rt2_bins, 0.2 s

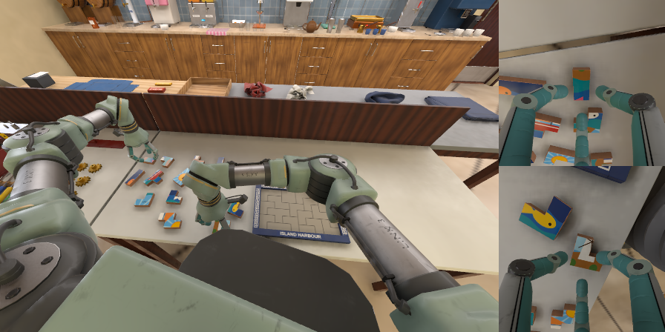R 288 205 45, 0 0 -100, -100 1 0, 46, tips 0 -31 147, 27 16 147, -27 16 146. L 466 648 44, 1 0 -100, 82 58 0, 46, tips 0 31 147, 27 -15 147, -27 -16 147. Base. Head 19 48. Camera 100 30 589, 63 21 -75, 32 -95 0

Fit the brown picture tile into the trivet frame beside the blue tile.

0 128 128 121 128 128 128 171 128 128 128 128 128 128 128 128 128 128 128 128 128 128 128 172 128 128 128 128 128 128 128 128 128 128 128 128 128 128
